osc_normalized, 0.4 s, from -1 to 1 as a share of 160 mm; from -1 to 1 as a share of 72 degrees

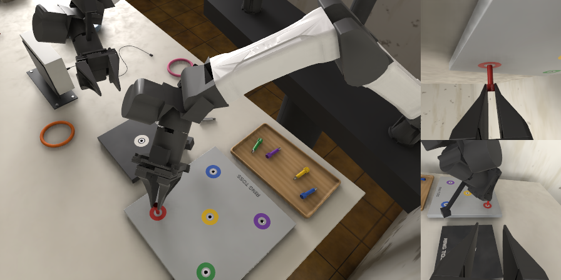R 613 -62 966, 8 93 -36, 99 -4 9, 36. L 625 159 853, 63 52 -58, -66 75 -4, 11. Camera 687 411 1406, -34 -48 -81, -85 53 4

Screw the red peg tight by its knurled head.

[0.000, 0.000, 0.000, 0.000, 0.000, 0.000, 0.05, -0.001, 0.001, 0.000, 0.004, -0.002, -0.019, 0.85]
